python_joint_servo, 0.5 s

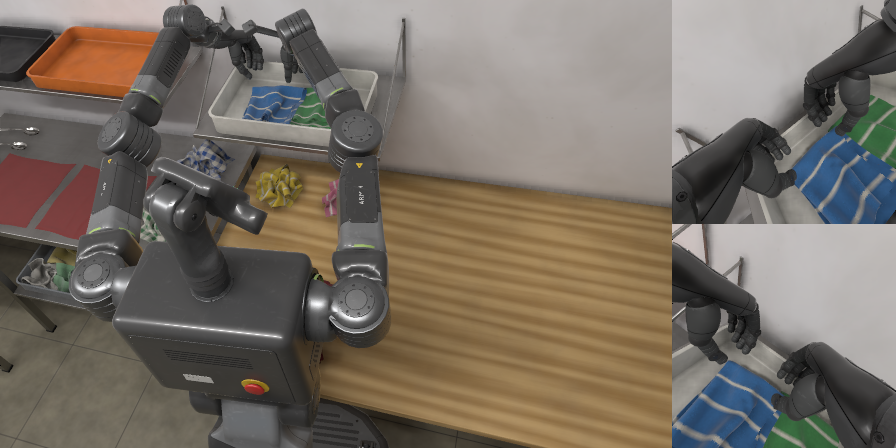R joints 101 -5 -77 30 75 -66 37, 685 52 443, 0 24 -97, 100 8 2, 22, tips 15 28 125, 21 66 125, 4 65 125, -12 66 122, -28 68 109. L joints 96 16 -63 32 84 -73 -2, 694 149 443, -7 -23 -97, -93 36 -2, 22, tips 15 -28 124, 21 -66 125, 4 -65 125, -13 -66 122, -28 -68 109. Torso joints 388. Base. Camera -437 -342 1293, 60 18 -78, 17 -98 -10
right.servo_j([1.755, -0.094, -1.343, 0.520, 1.305, -1.152, 0.640])
right.gripper.move(0.022)
right.move_thumb(0.015, 0.028, 0.125)
right.move_index(0.021, 0.066, 0.125)
right.move_middle(0.004, 0.065, 0.125)
right.move_ring(-0.012, 0.066, 0.122)
right.move_little(-0.028, 0.068, 0.109)
left.servo_j([1.680, 0.276, -1.103, 0.566, 1.472, -1.271, -0.031])
left.gripper.move(0.022)
left.move_thumb(0.015, -0.028, 0.124)
left.move_index(0.021, -0.066, 0.125)
left.move_middle(0.004, -0.065, 0.125)
left.move_ring(-0.013, -0.066, 0.122)
left.move_little(-0.028, -0.068, 0.109)
torso.move(0.388)
base.move(0.000, 0.000, 0.000)

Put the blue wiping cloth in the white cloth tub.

right.servo_j([1.787, 0.058, -1.348, 0.853, 1.274, -1.224, 0.813])
right.gripper.move(0.024)
right.move_index(0.021, 0.067, 0.125)
right.move_middle(0.004, 0.067, 0.125)
right.move_ring(-0.012, 0.067, 0.122)
right.move_little(-0.027, 0.069, 0.109)
left.servo_j([1.688, 0.425, -1.128, 0.865, 1.493, -1.296, 0.135])
left.gripper.move(0.024)
left.move_thumb(0.015, -0.027, 0.124)
left.move_index(0.021, -0.067, 0.125)
left.move_middle(0.004, -0.066, 0.125)
left.move_ring(-0.013, -0.067, 0.122)
left.move_little(-0.028, -0.069, 0.109)
torso.move(0.387)
